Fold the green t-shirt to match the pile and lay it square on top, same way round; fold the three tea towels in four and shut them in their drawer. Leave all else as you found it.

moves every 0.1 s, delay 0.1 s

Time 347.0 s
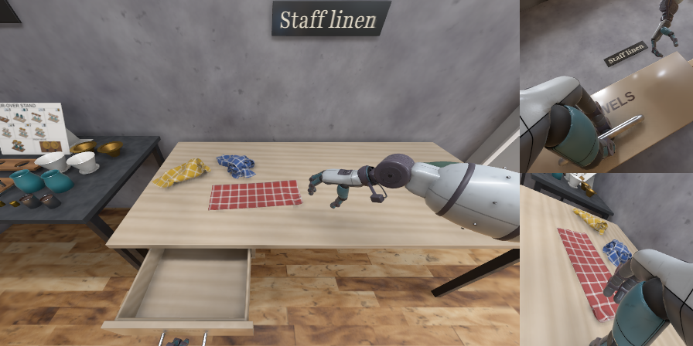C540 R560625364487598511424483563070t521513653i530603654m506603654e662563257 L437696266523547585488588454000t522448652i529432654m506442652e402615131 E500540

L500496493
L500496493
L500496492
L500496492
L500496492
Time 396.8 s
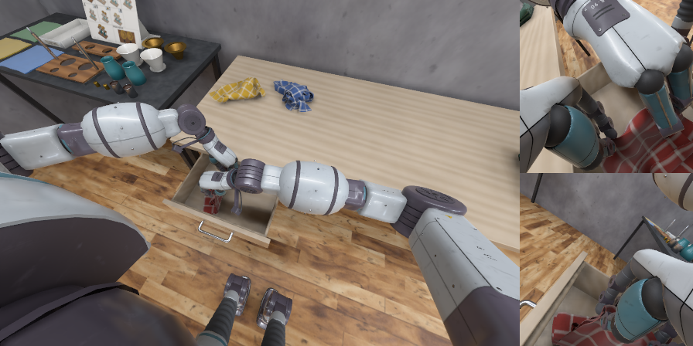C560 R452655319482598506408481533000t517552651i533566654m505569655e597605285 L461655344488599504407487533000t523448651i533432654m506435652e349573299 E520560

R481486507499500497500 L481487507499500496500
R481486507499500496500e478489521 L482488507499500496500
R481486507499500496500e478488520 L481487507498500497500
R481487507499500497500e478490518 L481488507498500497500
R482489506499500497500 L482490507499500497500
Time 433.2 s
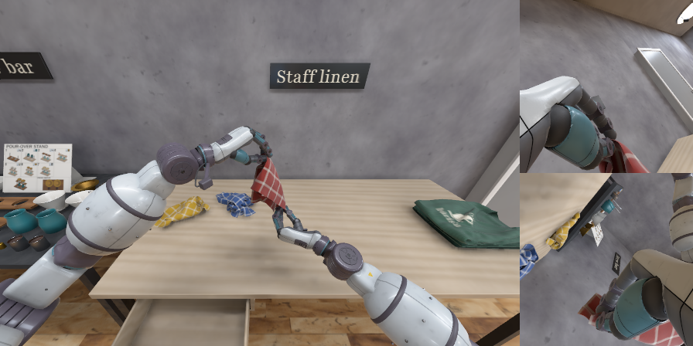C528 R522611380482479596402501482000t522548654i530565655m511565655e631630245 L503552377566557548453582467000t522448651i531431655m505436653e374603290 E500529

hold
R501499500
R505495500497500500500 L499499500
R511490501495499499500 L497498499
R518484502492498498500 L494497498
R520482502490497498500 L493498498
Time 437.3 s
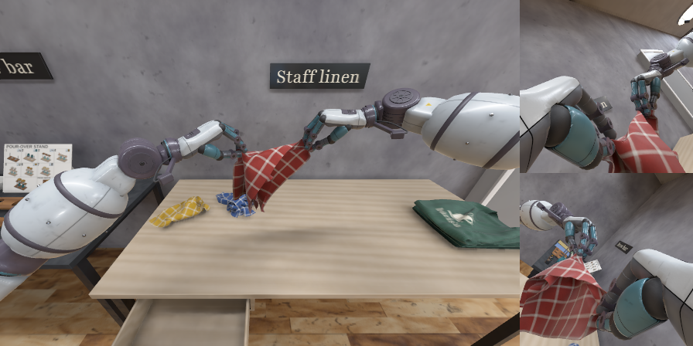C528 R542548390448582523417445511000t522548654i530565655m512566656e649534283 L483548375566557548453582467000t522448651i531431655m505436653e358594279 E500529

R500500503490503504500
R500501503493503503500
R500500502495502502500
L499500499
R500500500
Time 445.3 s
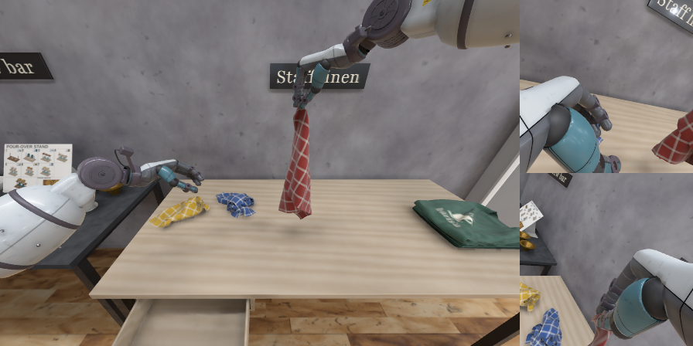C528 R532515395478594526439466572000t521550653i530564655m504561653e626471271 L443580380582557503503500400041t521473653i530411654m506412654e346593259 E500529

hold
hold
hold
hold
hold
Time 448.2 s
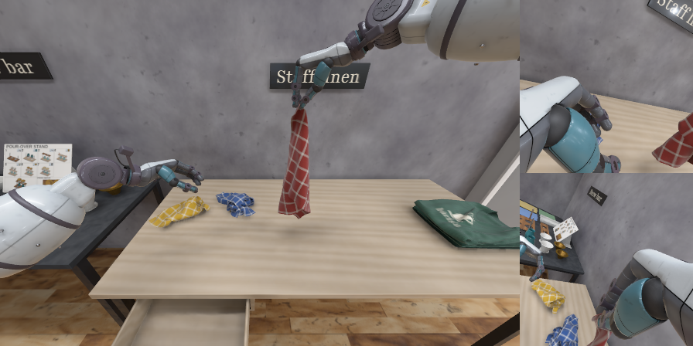C528 R530515392474595517419469549000t521550653i530564655m504561653e631487282 L443580380582557503503500400041t521473653i530411654m506412654e346593259 E500529

R496501496499486499500
R496500496499486498500
R495500496498486498500
R495499496498486499500
R495500496499486499500
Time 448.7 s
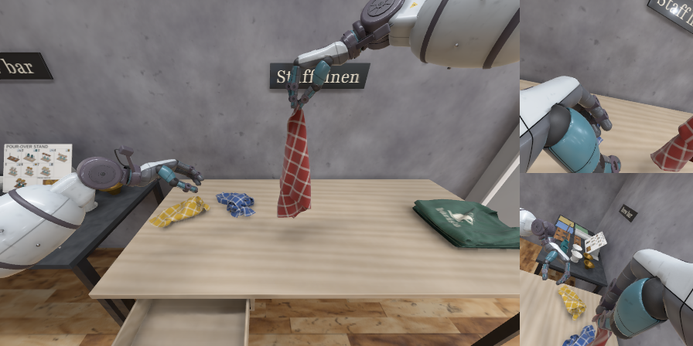C528 R527515389473596508408472527000t521551653i530564655m504561653e628493290 L443580380582557503503500400041t521473653i530411654m506412654e346593259 E500529

R495500495499486498500
R495500495499486498500
R494501495500486498500m503489494
R493500494500486498500
R493500494500486497500
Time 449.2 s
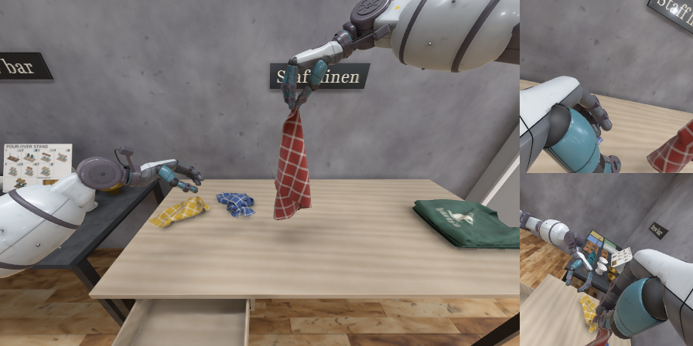C528 R525515386475597501403475502000t522551653i530564655m507562654e621496297 L443580380582557503503500400041t521473653i530411654m506412654e346593259 E500529

R492499494500486497500
R492500494500487497500
R492500494500486498500
R493500494500486498500
R493500495500486497500
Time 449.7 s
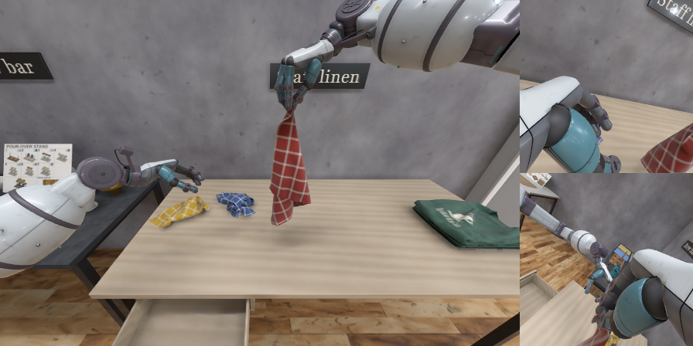C528 R521515382480598496405479477000t522551653i530564655m508563654e613496304 L443580380582557503503500400041t521473653i530411654m506412654e346593259 E500529

R493500494500486497500
R492500494500486498500
R493500495500486498500
R493500495500486498500e478494509
R493500494500486499500e479493508
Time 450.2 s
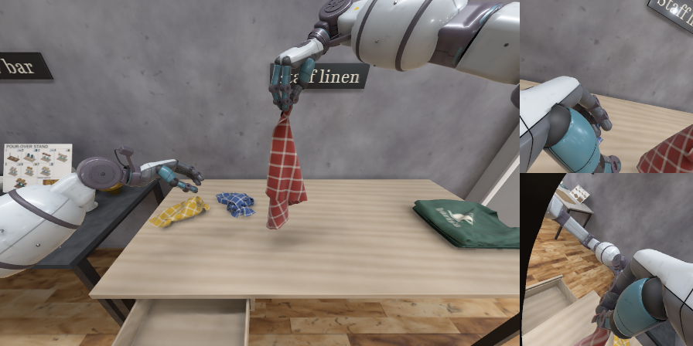C528 R517515379485599492413483453000t522551653i530564655m508563654e603496310 L443580380582557503503500400041t521473653i530411654m506412654e346593259 E500529

R494499494500486499500
R494500495501486499500
R495500496501486498500
R495501496500487498500
R495500496500489499500 L500500500
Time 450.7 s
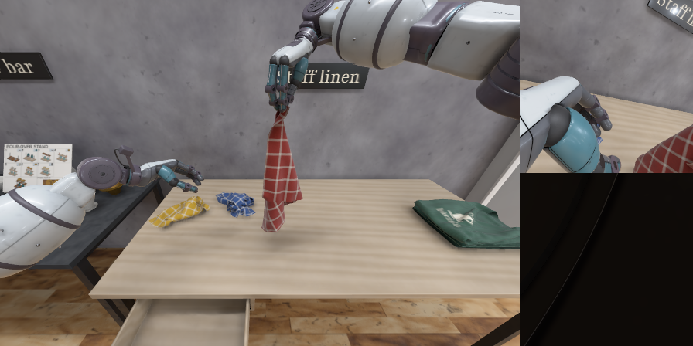C528 R515515376489599490428485433000t522551653i530564655m508563654e593495314 L443580380582557503503500400041t521473653i530411654m506412654e346593259 E500529

R496500497500492499500
R498499498500494499500
hold
R500500499
hold
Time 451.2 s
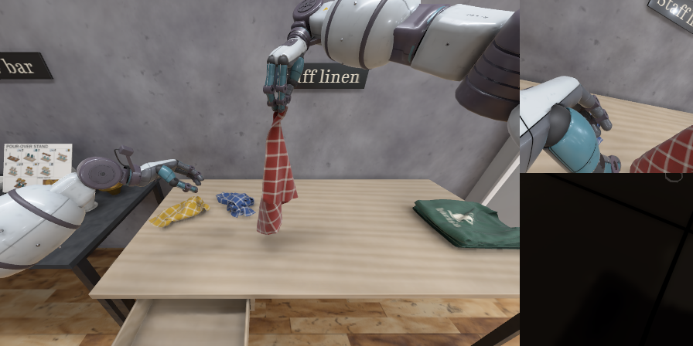C528 R514515375490599489434485427000t522551653i530564655m508563654e590496315 L443580380582557503503500400041t521473653i530411654m506412654e346593259 E500529

hold
hold
hold
R500500500501499500500
hold
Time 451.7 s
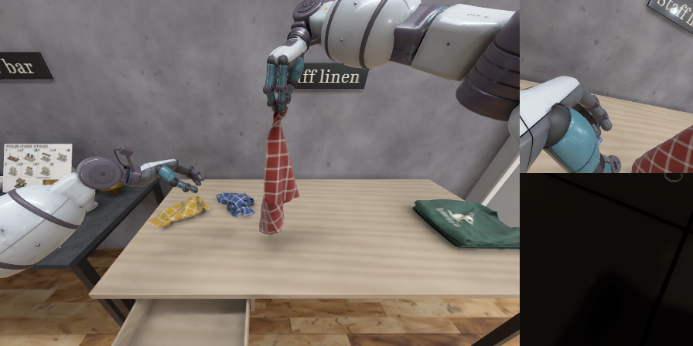C528 R514515375491599489434486426000t522551653i530564655m508563654e590495315 L443580380582557503503500400041t521473653i530411654m506412654e346593259 E500529

hold
hold
hold
hold
hold
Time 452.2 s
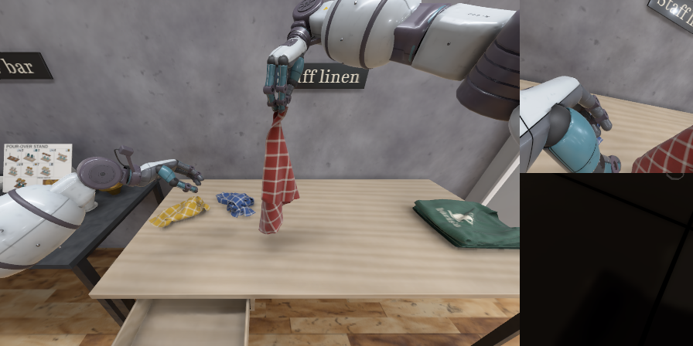C528 R514515375491599490434486426000t522551653i530564655m508563654e590495315 L443580380582557503503500400041t521473653i530411654m506412654e346593259 E500529

hold
hold
hold
hold
hold
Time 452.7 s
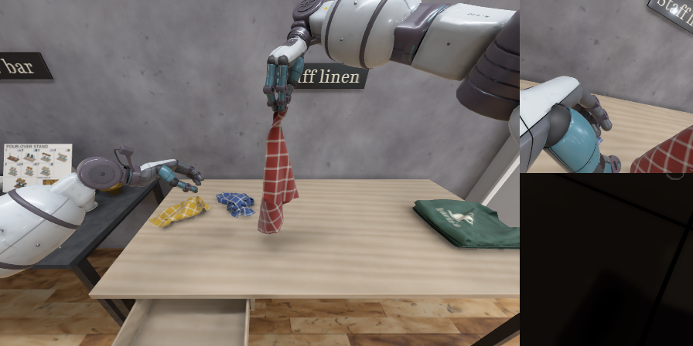C528 R514515375491599490434486426000t522551653i530564655m508563654e590495315 L443580380582557503503500400041t521473653i530411654m506412654e346593259 E500529

hold
hold
hold
hold
hold
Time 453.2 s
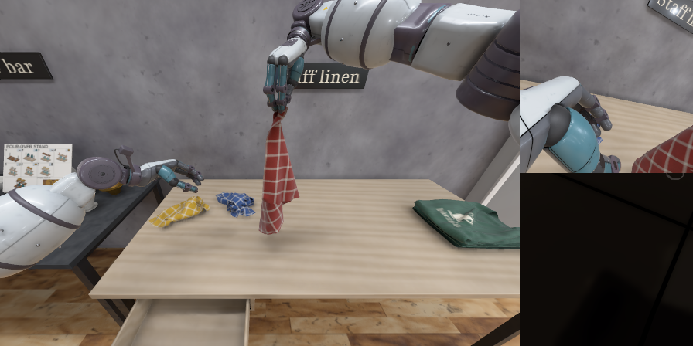C528 R514515375491599490434486426000t522551653i530564655m508563654e590495315 L443580380582557503503500400041t521473653i530411654m506412654e346593259 E500529

hold
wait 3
L501500500
L505500499500501499500
L510501499500501497500t501492499i500505499m500503499
L515501498500502495500t500499500i500501500m500501500
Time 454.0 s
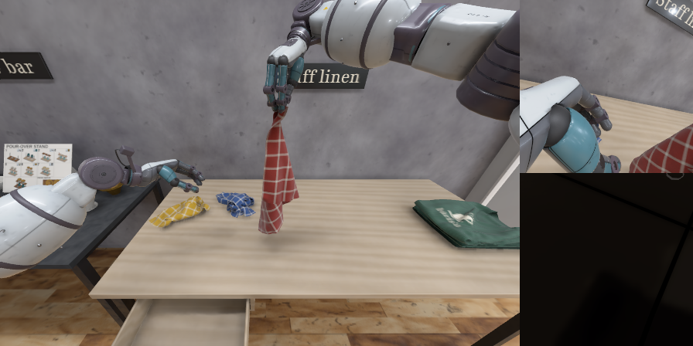C528 R514515375491599490434486426000t522551653i530564655m508563654e590495315 L445580380583555502502500400038t522471653i530413654m506412654e347595259 E500529

L520501498500503494500t500495500i500503500m500502500
L523502497500504493500t501486497i500509498m500505499
L525503497499504492500t500499500i500501500m500501500
L525503497499504492500t499506501i500497501
L525503497500504492500t499509502
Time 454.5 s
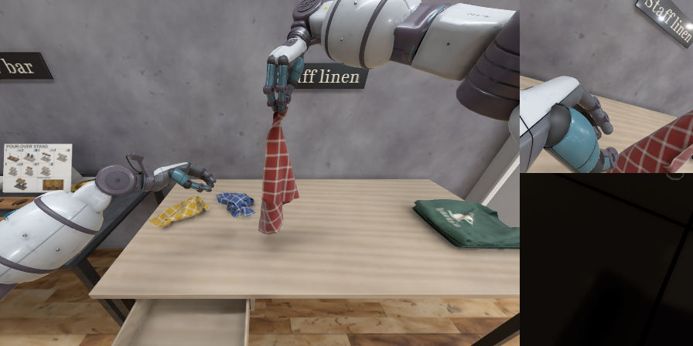C528 R514515375491599490434486426000t522551653i530564655m508563654e590495315 L457581378589544496495499400030t522466653i530416654m506415654e353602262 E500529

L525503497500504492500
L525503497500504492500
L525503496500503493500m500499500e512513505
L526504496499502494500
L526503496499502495500
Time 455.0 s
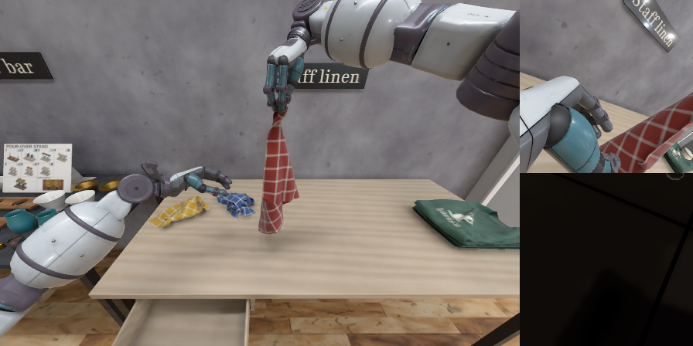C528 R514515375491599490434486426000t522551653i530564655m508563654e590495315 L471582376594532490489500401035t521470653i530414655m506414654e360610266 E500529

L526504496500502496500
L525505497500502496500
L525505496499502495500
L525505496499502495500
L525505496500502496500
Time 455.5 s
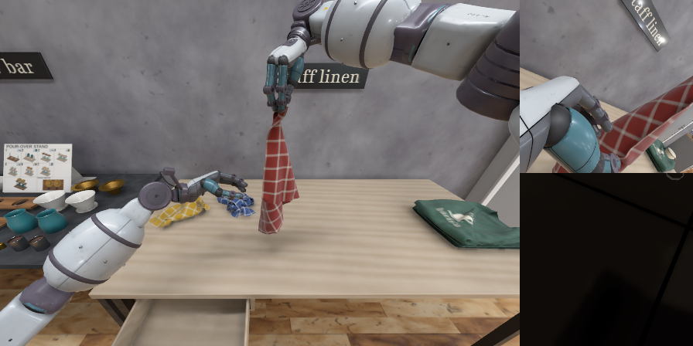C528 R514515375491599490434486426000t522551653i530564655m508563654e590495315 L485584374596524486485500401036t521470653i530414655m506414654e368618269 E500529

L526505496500502497500
L525505496500501498500
L525505496
L525505496
L523504496
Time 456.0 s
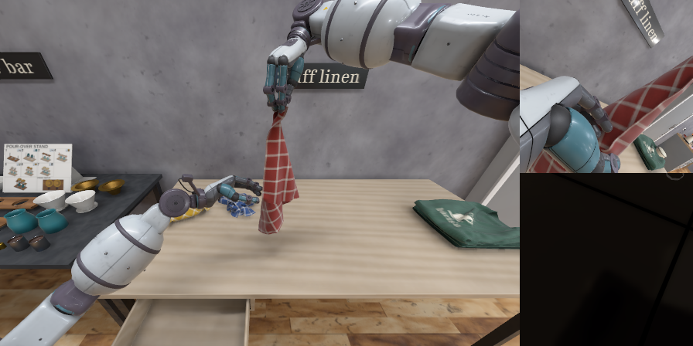C528 R514515375491599490434486426000t522551653i530564655m508563654e590495315 L499587371596521484483500401036t521470653i530414655m506414654e375623272 E500529

L519504496
L514503497
L510503498
hold
L501501500
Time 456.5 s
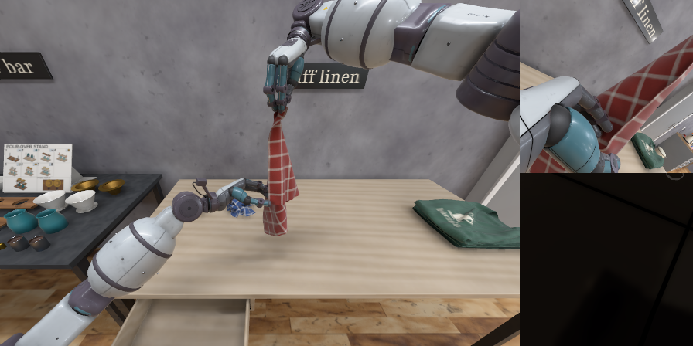C528 R514515375491599490434486426000t522551653i530564655m508563654e590495315 L506588370596521484483500401036t521470653i530414655m506414654e379625274 E500529

L500500500
hold
hold
hold
hold
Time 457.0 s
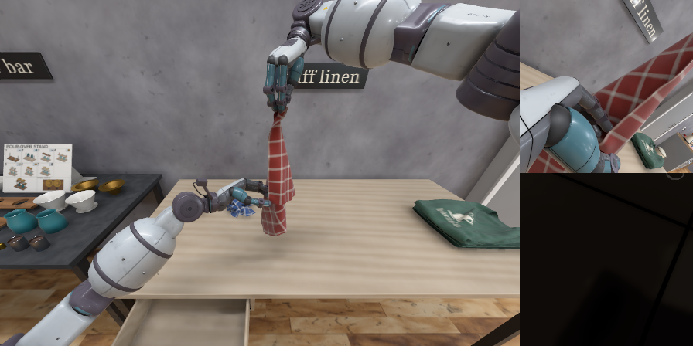C528 R514515375491599490434486426000t522551653i530564655m508563654e590495315 L506588370596521484483500401036t521470653i530414655m506414654e379625274 E500529

hold
hold
hold
hold
hold
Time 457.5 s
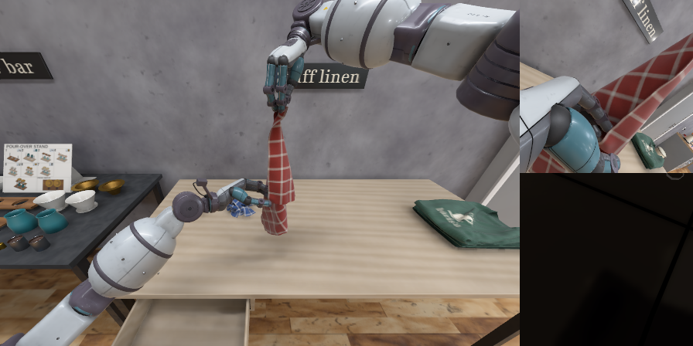C528 R514515375491599490434486426000t522551653i530564655m508563654e590495315 L506588370596521484483500401036t521470653i530414655m506414654e379625274 E500529

hold
hold
hold
hold
hold
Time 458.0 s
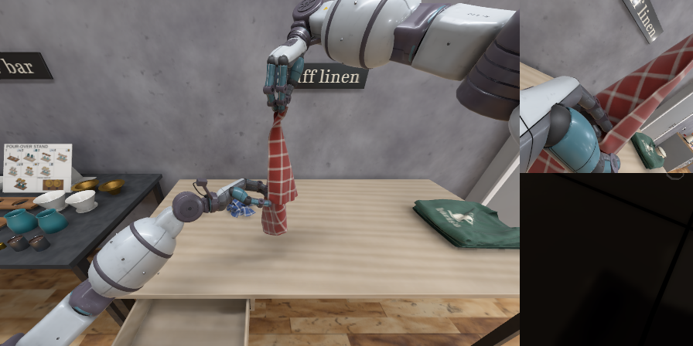C528 R514515375491599490434486426000t522551653i530564655m508563654e590495315 L506588370596521484483500401036t521470653i530414655m506414654e379625274 E500529

hold
hold
hold
hold
hold
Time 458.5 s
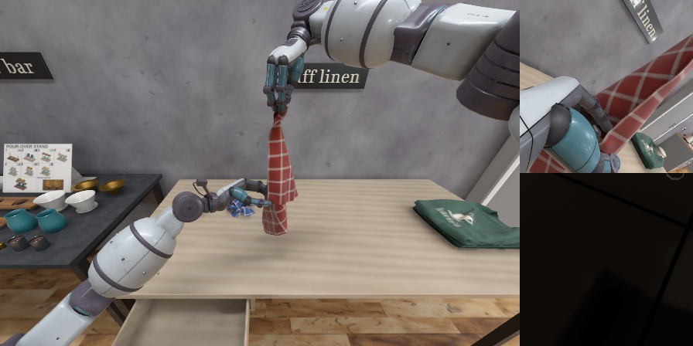C528 R514515375491599490434486426000t522551653i530564655m508563654e590495315 L506588370596521484483500401036t521470653i530414655m506414654e379625274 E500529

hold
hold
hold
hold
hold
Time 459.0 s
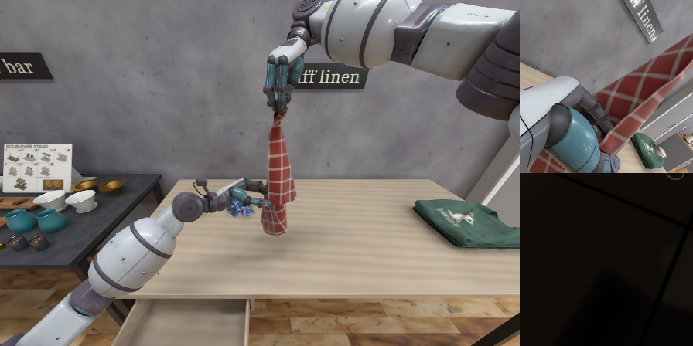C528 R514515375491599490434486426000t522551653i530564655m508563654e590495315 L506588370596521484483500401036t521470653i530414655m506414654e379625274 E500529

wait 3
L502501498t500498500i500501500
L504501497t500495500i500505500m500504500
L506501496t500494500
L506501496t500495500i500506500m500505500
L505501497t500495500i500505500m500505500
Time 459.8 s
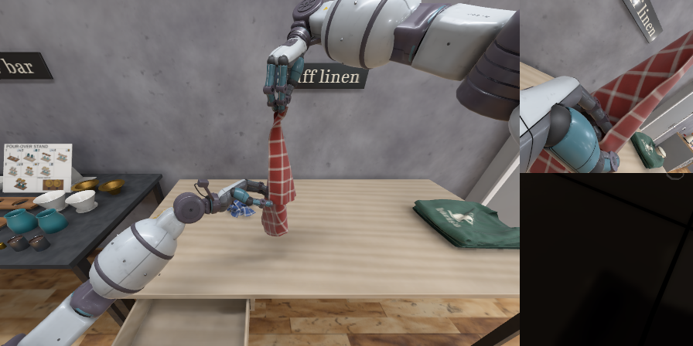C528 R514515375491599490434486426000t522551653i530564655m508563654e590495315 L507589369596521484484500401027t521465653i530419655m506417654e380626274 E500529

L503501498t500495500i500506500m500505500
Lt500495500m500505500
Lm500505500
Lt501492498i500506498m500502499
Lt500499500i500502500m500501500
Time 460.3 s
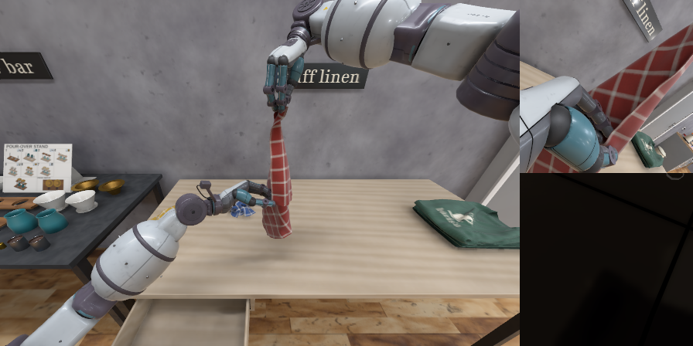C528 R514515375491599490434486426000t522551653i530564655m508563654e590495315 L508589368596521484483500401013t522458653i530426655m506425654e380626273 E500529

Lt500497500i500504500m500503500
Lt499498501
Lt500496500i500505500m500504500
Lt500495500i500504500m500504500
Lt500495500i500505500m500504500
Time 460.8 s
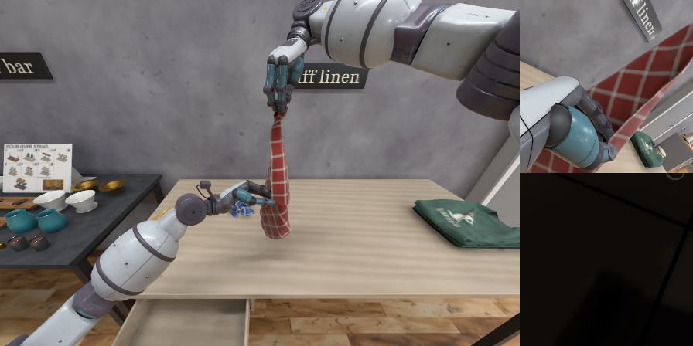C528 R514515375491599490434486426000t522551653i530564655m508563654e590495315 L508589368596521484483500401002t522453653i530432655m506429654e380626273 E500529

Lt500495500i500505500m500505500
Lt500494499i500506499m500505500
Lt500493499i500507499m500505500
Lt500497499i500503499m500505500
Lt500491497i500508497m500502499
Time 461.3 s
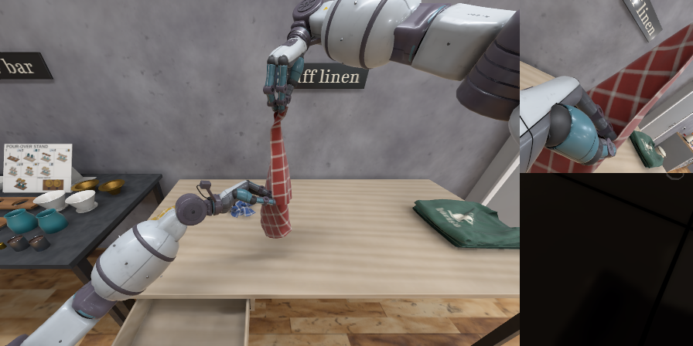C528 R514515375491599490434486426000t522551653i530564655m508563654e590495315 L508589368596521484483500401000t521451654i530434656m506436655e380626273 E500529

Lt502475490i499518493m501506496
Lt504462483i498526488m501510494
Lt505459480i497529486m501511494
hold
hold
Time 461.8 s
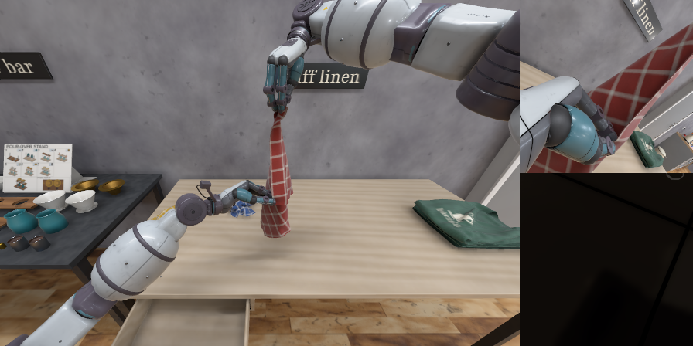C528 R514515375491599490434486426000t522551653i530564655m508563654e590495315 L508589368596521484483500401000t522448653i531435655m506440652e380626273 E500529

hold
hold
hold
hold
hold
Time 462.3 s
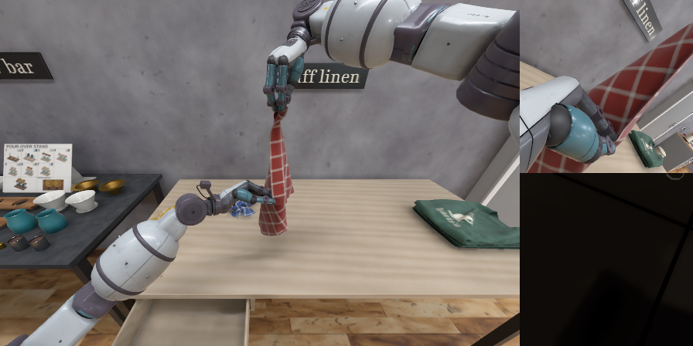C528 R514515375491599490434486426000t522551653i530564655m508563654e590495315 L508589368596521484483500401000t522448653i531435655m506441652e380626273 E500529

hold
hold
hold
hold
hold
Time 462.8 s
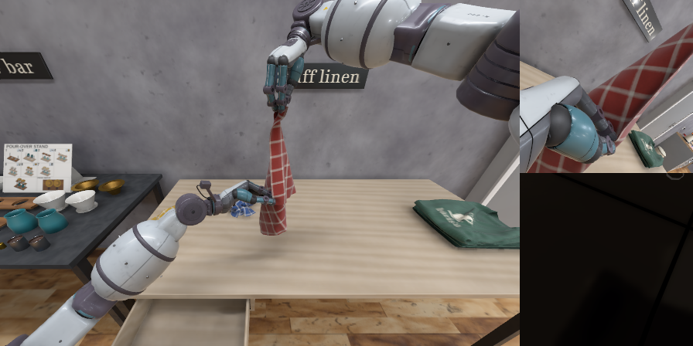C528 R514515375491599490434486426000t522551653i530564655m508563654e590495315 L508589368596521484483500401000t522448653i531435655m506441652e380626273 E500529

hold
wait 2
R505500500499502501500 L499498500501500501500
R510500499499505501500 L498497500503500503500
R517500498499508502500 L498495500505500505500
R521500498498509503500 L497494499506500506500
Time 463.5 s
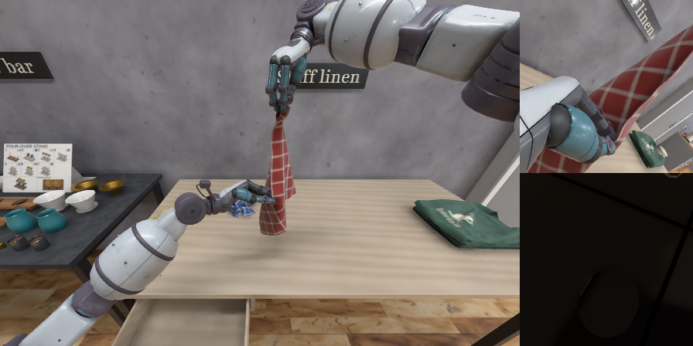C528 R516515375489599489431485430000t522551653i530564655m508563654e596496313 L508588368596525485483503401000t522448653i531435655m506441652e379624274 E500529

R525501498497511503500 L496493499506500507500
R525503498497512503500e533503484 L495493500507500508500
R525503498498512503500 L496491500508500508500
R525502497498512504500 L495491500508499508500
R524503497498513504500 L495491499508499508500
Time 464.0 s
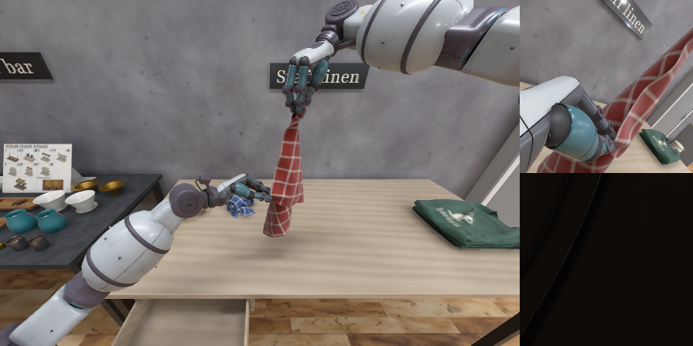C528 R529516374482598488418478446000t522551653i530564655m508563654e612498305 L505585368591539489482513402000t521445653i531434656m506441652e376619277 E500529

R524503498498513504500 L496490500508499508500e492485507
R524504498498512504500 L497490499507500508500e493485508
R525505498498512504500 L497489499507500508500
R524506498498512504500 L498490499507500508500
R524505497499512505500 L498487499508500508500
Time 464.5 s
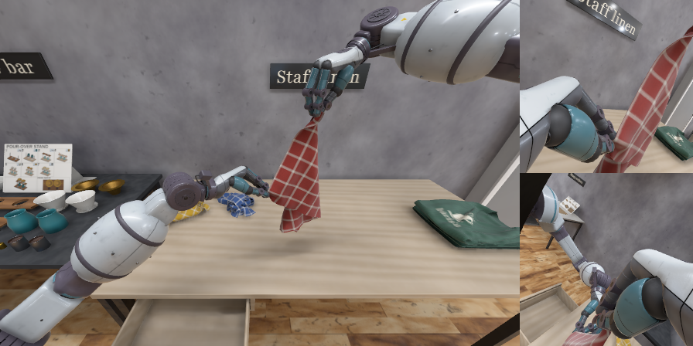C528 R541518373472596490410470467000t522551653i530565655m508563654e629503295 L503580368585553497481524405000t521445653i531434656m506440652e373612281 E500529

R523506497499513505500 L497488499508500509500
R523507497499513504500 L498487499508500508500
R522508497499512504500 L499487499508499508500
R521508497499512505500 L500486499507499508500
R520508497500512505500e524510473 L500487499507500508500
